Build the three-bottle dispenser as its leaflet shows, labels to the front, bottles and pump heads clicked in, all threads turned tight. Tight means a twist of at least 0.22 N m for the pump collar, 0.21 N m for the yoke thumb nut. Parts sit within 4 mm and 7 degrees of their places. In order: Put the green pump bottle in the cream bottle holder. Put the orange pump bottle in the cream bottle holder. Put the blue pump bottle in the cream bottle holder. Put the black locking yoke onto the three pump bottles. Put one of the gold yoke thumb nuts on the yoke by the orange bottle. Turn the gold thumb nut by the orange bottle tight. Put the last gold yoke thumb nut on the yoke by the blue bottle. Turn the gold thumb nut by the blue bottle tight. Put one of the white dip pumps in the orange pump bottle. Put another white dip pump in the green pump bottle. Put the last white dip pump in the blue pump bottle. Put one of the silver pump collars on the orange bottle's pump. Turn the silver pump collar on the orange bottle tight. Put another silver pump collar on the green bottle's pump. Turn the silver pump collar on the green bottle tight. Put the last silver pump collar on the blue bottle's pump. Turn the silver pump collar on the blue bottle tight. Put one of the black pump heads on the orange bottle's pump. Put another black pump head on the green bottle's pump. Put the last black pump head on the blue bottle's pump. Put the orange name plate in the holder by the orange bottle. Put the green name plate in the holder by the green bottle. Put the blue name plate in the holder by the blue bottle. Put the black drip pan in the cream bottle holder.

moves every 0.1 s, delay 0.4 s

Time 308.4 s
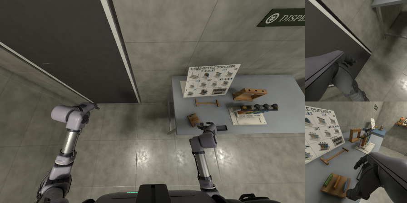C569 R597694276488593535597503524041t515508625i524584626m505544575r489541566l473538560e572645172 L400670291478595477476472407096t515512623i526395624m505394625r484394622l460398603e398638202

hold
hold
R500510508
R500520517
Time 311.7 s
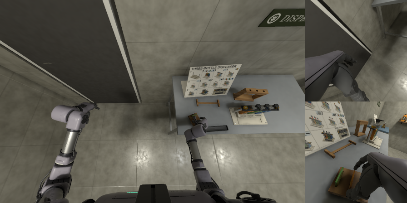C569 R598719291489593535597503523038t515509625i524581626m505544575r489541566l473538560e568651191 L400670291478595477476472407096t515512623i526395624m505394625r484394622l460398603e398638202

Rt501510498i499485497m500500497r500500497l500500497
Rt501517497i498479495
R500496500t502519497i499482495m500500497r500500497
R500492500t502522496i498480495m500500497r500500497l500500498
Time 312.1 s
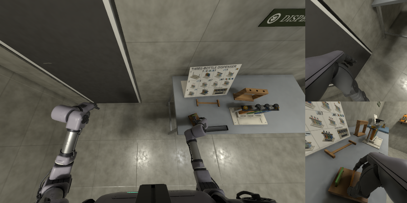C569 R598719291489593535597503523031t515515625i523576626m505544575r489541566l473538560e568651191 L400670291478595477476472407096t515512623i526395624m505394625r484394622l460398603e398638202

R500490500t503522496m500500497l500500498
R502488500501500500500m500500497r500500497l500500498
R510486501502501501500t504521497i498479495m500500497r500501497l500500498
R521485502503503503500
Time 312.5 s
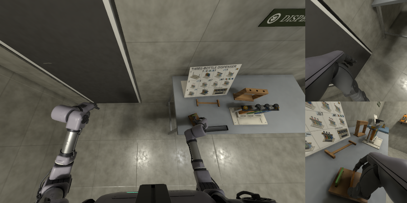C569 R598717291489593535597503523029t514514624i523573625m505544571r489541562l473538557e568651190 L400670291478595477476472407096t515512623i526395624m505394625r484394622l460398603e398638202

R536490502505506504500i498479494m500500497r500501497l500501498
R545497502507507505500
R538500502506506504500m500500497r500501498l500501498
R525500502504505503500
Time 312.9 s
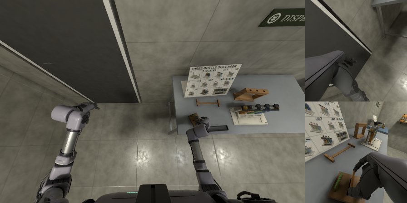C569 R601712292488592537598504522029t513515624i523573626m505544567r488541559l473538554e570651189 L400670291478595477476472407096t515512623i526395624m505394625r484394622l460398603e398638202

R512501501
Rt504522496m500501499l500501499
R500500500500500500500
hold
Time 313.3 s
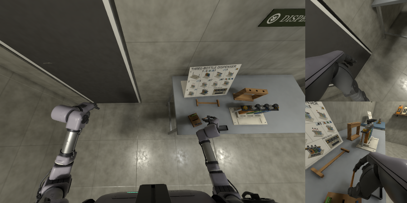C569 R617710293486588546599508514029t514514624i523572626m505544564r488542556l473539552e585647189 L400670291479595477476472407096t515512623i526395624m505394625r484394622l460398603e398638202

B500499500
B500491500
B500478500
Rt505521496 B500463500
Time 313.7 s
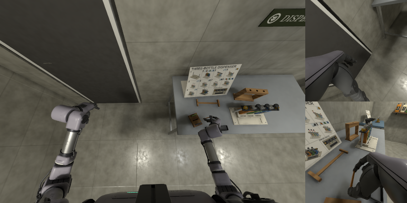C569 R619710293486587547599509512030t514514624i523572626m505545563r488543556l472540551e588646189 L400670291478595477476472407096t515512623i526395624m505394625r484394622l460398603e398638202

B500452500
B500444500
B500441500
B500443500
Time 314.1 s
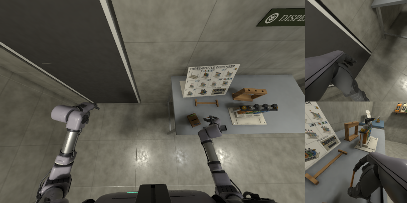C569 R618711293486587547599509512030t514514624i523572626m505545563r488543556l472540551e586646189 L400670291478595477476472407096t515512623i526395624m505394625r484394622l460398603e396638202

B500449500
B500460500
B500475500
B500490500
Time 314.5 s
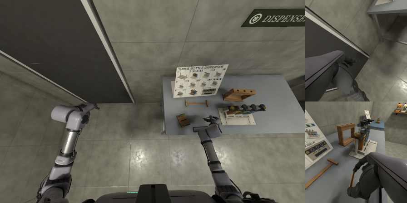C569 R619710293486587547599509512030t516514624i523572626m505545563r488543556l472540551e588646189 L400670291478595477476472407096t515512623i526395624m505394625r484394622l460398603e398638202

hold
hold
hold
hold
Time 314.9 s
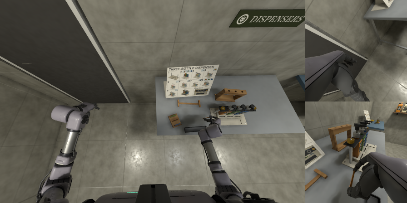C569 R619710293486587547599509512030t516514624i523572626m505545563r488543556l472540551e587646189 L400670291478595477476472407096t515512623i526395624m505394625r484394622l460398603e398638202

Rt502522497
hold
hold
R511499500502502501500
R523497501504504502500
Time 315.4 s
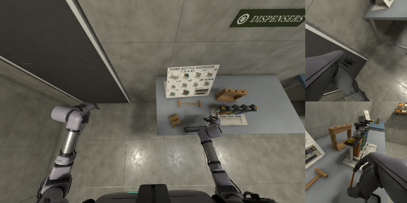C569 R619710293486587547599509512030t516514624i523572626m505545563r488543556l472540551e588646189 L400670291478595477476472407096t515512623i526395624m505394625r484394622l460398603e398638202

R538495501505506504500
R547494501507508505500
R552493502508509505500
R553495502509510505500
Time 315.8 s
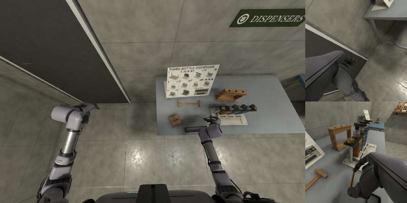C569 R620710293486587548599510511030t514514624i523572626m505545563r488543556l472540551e590646189 L400670291478595477476472407096t515512623i526395624m505394625r484394622l460398603e398638202

R551497502509510504500
R546501501508509503500
R529508501505506502500
R512513500
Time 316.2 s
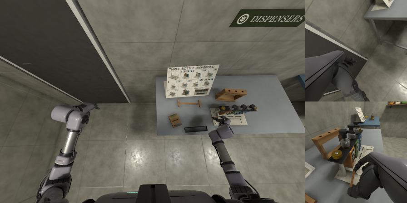C569 R639708294486580558599516502030t514514624i523572626m505545563r488543556l472540551e603639191 L400670291478595477476472407096t515512623i526395624m505394625r484394622l460398603e398638202

R501510500
hold
R500500500
hold
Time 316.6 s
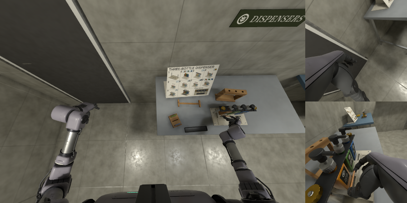C569 R658708295490573568597521492030t514514624i523572626m505545563r488543556l472540551e610636196 L400670291479595477476472407096t515512623i526395624m505394625r484394622l460398603e398638202

hold
Rt505522496
hold
hold
